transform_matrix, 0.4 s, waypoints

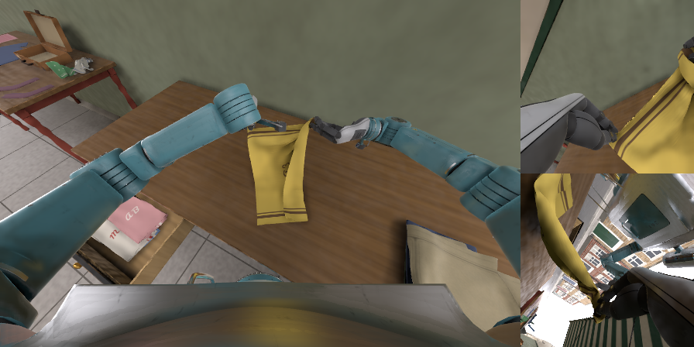R 556 -172 1050, 60 80 0, -79 60 17, 0, tips 18 44 125, 23 55 127, 3 44 122. L 553 28 1042, 26 1 -97, -97 -1 -26, 0, tips 15 -44 124, 22 -50 126, 4 -45 125. Base. Head 0 55. Camera 126 0 1396, 57 0 -82, 0 -100 0
right matrix: -0.136 -0.785 0.604 0.556 0.102 0.595 0.797 -0.172 -0.985 0.170 -0.001 1.050; gripper: 0.000; thumb: 0.018 0.044 0.125; index: 0.023 0.055 0.127; middle: 0.003 0.044 0.122
left matrix: 0.017 -0.966 0.256 0.553 -1.000 -0.015 0.009 0.028 -0.005 -0.257 -0.967 1.042; gripper: 0.000; thumb: 0.015 -0.044 0.124; index: 0.022 -0.050 0.126; middle: 0.004 -0.045 0.125
base: 0.000 0.000 0.000
head: -0.001 0.960

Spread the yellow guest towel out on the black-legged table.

right matrix: -0.135 -0.788 0.600 0.556 0.100 0.592 0.800 -0.172 -0.986 0.168 -0.001 1.029; thumb: 0.021 0.082 0.103; index: 0.017 0.022 0.110; middle: 0.005 0.038 0.118
left matrix: 0.016 -0.966 0.257 0.554 -1.000 -0.015 0.009 0.028 -0.005 -0.257 -0.966 1.020; thumb: 0.020 -0.079 0.104; index: 0.018 -0.023 0.111; middle: 0.005 -0.034 0.118
base: 0.000 0.000 0.001
